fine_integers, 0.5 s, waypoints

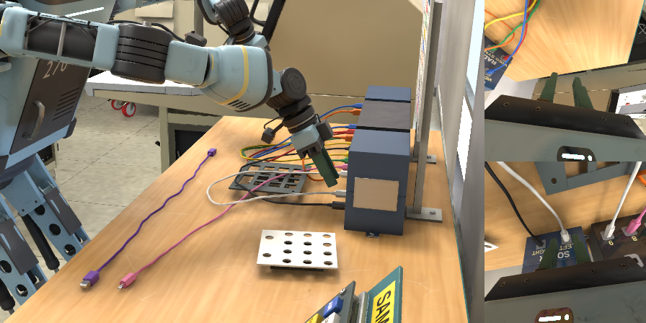R 705 -26 65, 50 1 -86, -3 100 0, 29. L 448 420 177, 28 41 -87, -82 57 0, 31. Base. Camera 847 -1271 528, -24 91 -33, 97 26 0
70503,-2633,6538,-358,26137,106,2855,44810,41995,17674,-12368,23541,3326,3055,0,0,0

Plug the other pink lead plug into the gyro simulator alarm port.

63858,-4941,15065,1373,26138,-342,3303,44785,41992,17676,-12371,23539,3329,3055,22,5,1
